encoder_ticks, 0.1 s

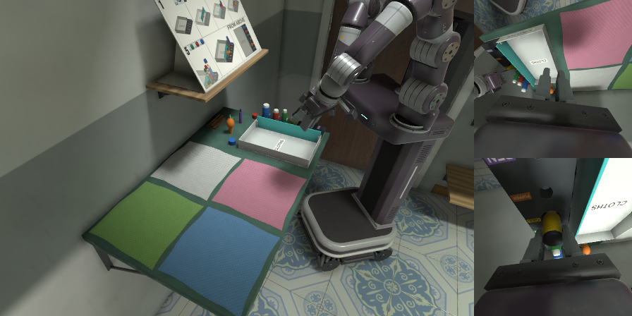R joints -41 -3 58 105 -75 33 145, 365 -82 73, 45 -30 -84, 57 82 1, 36. L joints 12 15 5 112 30 47 -96, 441 189 216, 16 -34 -93, 90 45 -1, 15. Torso joints 662. Base. Camera 794 890 704, -13 -76 -64, -98 18 -1
1586,2019,2712,3237,1197,2424,3697,36,2187,2216,2101,3323,2387,2586,956,15,662,0,0,2048

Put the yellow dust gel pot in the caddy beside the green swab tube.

1591,2024,2706,3239,1206,2418,3690,31,2187,2216,2101,3323,2387,2586,956,15,662,0,0,2048
